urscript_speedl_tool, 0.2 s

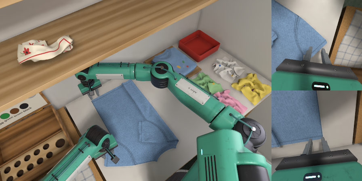R -295 874 596, 0 100 -1, -85 -1 -53, 32. L -188 878 267, 0 100 0, -84 0 -54, 33. Base. Camera 938, -5 81 58, 100 7 0

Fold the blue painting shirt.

speedl(in_tool([-0.001, 0.004, 0.023, 0.00, 0.00, 0.00]), a=5) # right
rq_move(182) # right
speedl(in_tool([0.001, 0.002, 0.023, 0.00, 0.00, 0.00]), a=5) # left
rq_move(180) # left
set_base([0.000, 0.000, 0.00])
